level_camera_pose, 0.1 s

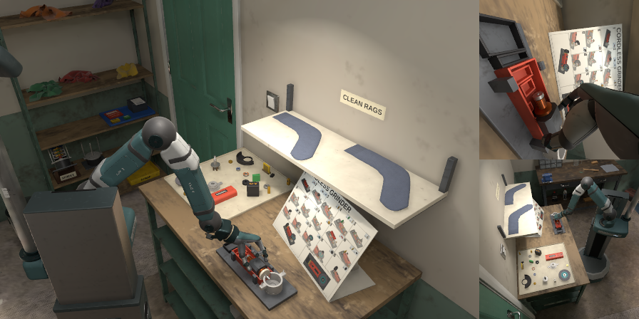R 38 1073 1009, 34 82 -47, 83 -2 56, 37, tips 15 11 124, 15 82 126, 6 44 73. Base. Camera 1139, -1 54 84, 100 2 0
R509768502534582453583498556037t500500500i500500500m500500500 B500500500

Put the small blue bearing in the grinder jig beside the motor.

R509766502534582453583498556036m500500501
